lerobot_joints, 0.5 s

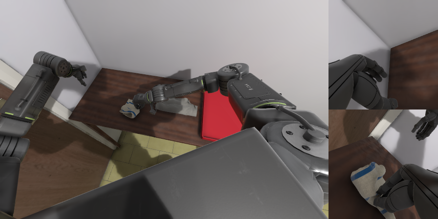R joints 65 33 -103 93 36 -18 36, 508 -7 35, 13 19 -97, 55 81 23, 0, tips 13 30 105, 17 43 106, 3 42 106, -11 39 102, -23 39 92. L joints 59 32 -53 76 39 -69 34, 670 208 173, 0 0 -100, -100 0 0, 43, tips 13 -11 105, 18 -67 105, 3 -67 105, -10 -67 102, -23 -69 92. Torso joints 778. Base. Camera 118 -23 632, 47 -17 -87, -34 -94 0
{"right_j1.pos": 65.3, "right_j2.pos": 33.2, "right_j3.pos": -103.3, "right_j4.pos": 92.7, "right_j5.pos": 36.4, "right_j6.pos": -18.1, "right_j7.pos": 35.6, "right_grip.pos": 0, "right_thumb_x.pos": 13.0, "right_thumb_y.pos": 29.6, "right_thumb_z.pos": 105.0, "right_index_x.pos": 17.3, "right_index_y.pos": 42.5, "right_index_z.pos": 105.6, "right_middle_x.pos": 3.1, "right_middle_y.pos": 41.8, "right_middle_z.pos": 106.2, "right_ring_x.pos": -10.9, "right_ring_y.pos": 38.8, "right_ring_z.pos": 102.5, "right_little_x.pos": -22.8, "right_little_y.pos": 39.3, "right_little_z.pos": 91.5, "left_j1.pos": 58.9, "left_j2.pos": 32.3, "left_j3.pos": -53.0, "left_j4.pos": 76.1, "left_j5.pos": 39.5, "left_j6.pos": -69.1, "left_j7.pos": 34.1, "left_grip.pos": 53, "left_thumb_x.pos": 12.6, "left_thumb_y.pos": -11.2, "left_thumb_z.pos": 104.6, "left_index_x.pos": 17.9, "left_index_y.pos": -66.5, "left_index_z.pos": 105.5, "left_middle_x.pos": 3.3, "left_middle_y.pos": -66.8, "left_middle_z.pos": 105.3, "left_ring_x.pos": -10.3, "left_ring_y.pos": -66.9, "left_ring_z.pos": 101.9, "left_little_x.pos": -23.0, "left_little_y.pos": -69.2, "left_little_z.pos": 92.0, "t1.pos": 778.2, "forward.pos": 0.0, "left.pos": 0.0, "turn_left.pos": 0.0}

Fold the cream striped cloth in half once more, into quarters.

{"right_j1.pos": 64.3, "right_j2.pos": 34.5, "right_j3.pos": -103.8, "right_j4.pos": 93.1, "right_j5.pos": 35.9, "right_j6.pos": -17.7, "right_j7.pos": 35.0, "right_grip.pos": 0, "right_thumb_x.pos": 15.9, "right_thumb_y.pos": 55.9, "right_thumb_z.pos": 93.4, "right_index_x.pos": 16.1, "right_index_y.pos": 27.0, "right_index_z.pos": 98.4, "right_middle_x.pos": 4.1, "right_middle_y.pos": 33.3, "right_middle_z.pos": 101.6, "right_ring_x.pos": -10.5, "right_ring_y.pos": 38.7, "right_ring_z.pos": 102.2, "right_little_x.pos": -22.7, "right_little_y.pos": 39.3, "right_little_z.pos": 91.5, "left_j1.pos": 58.9, "left_j2.pos": 32.3, "left_j3.pos": -53.0, "left_j4.pos": 76.1, "left_j5.pos": 39.5, "left_j6.pos": -69.1, "left_j7.pos": 34.1, "left_grip.pos": 53, "left_thumb_x.pos": 12.4, "left_thumb_y.pos": -11.4, "left_thumb_z.pos": 104.6, "left_index_x.pos": 17.9, "left_index_y.pos": -66.4, "left_index_z.pos": 105.4, "left_middle_x.pos": 3.6, "left_middle_y.pos": -67.5, "left_middle_z.pos": 105.1, "left_ring_x.pos": -10.2, "left_ring_y.pos": -66.9, "left_ring_z.pos": 101.8, "left_little_x.pos": -22.6, "left_little_y.pos": -69.3, "left_little_z.pos": 91.6, "t1.pos": 778.2, "forward.pos": 0.1, "left.pos": -0.1, "turn_left.pos": 0.0}
